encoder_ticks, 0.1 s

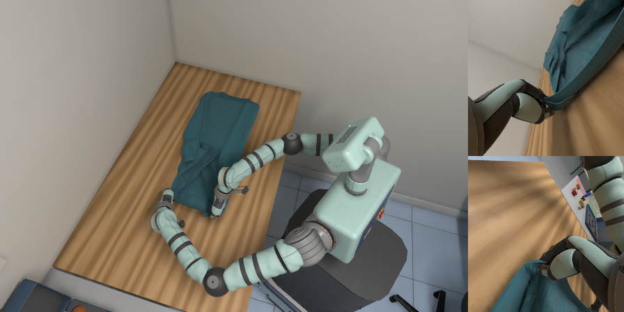R joints 96 -5 -71 55 103 -68 -16, 443 257 832, 20 -9 -97, -28 95 -15, 0, tips 13 35 104, 18 48 106, 3 46 104. L joints 43 62 -26 76 120 -46 -58, 645 347 832, 46 -10 -88, -50 79 -35, 0, tips 13 -38 103, 19 -48 105, 4 -42 103. Torso joints 178. Base. Camera 85 660 2061, 33 -45 -83, -76 -65 5
3143,1991,1237,2670,3223,1269,1864,0,13,35,104,18,48,106,3,46,104,2533,2757,1750,2912,3414,1527,1383,0,13,-38,103,19,-48,105,4,-42,103,178,0,0,2048

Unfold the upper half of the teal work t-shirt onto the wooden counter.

3155,1981,1190,2653,3247,1334,1838,0,13,42,101,18,41,103,3,45,104,2509,2742,1777,2890,3445,1515,1335,0,15,-52,96,17,-35,100,3,-41,102,179,0,0,2048
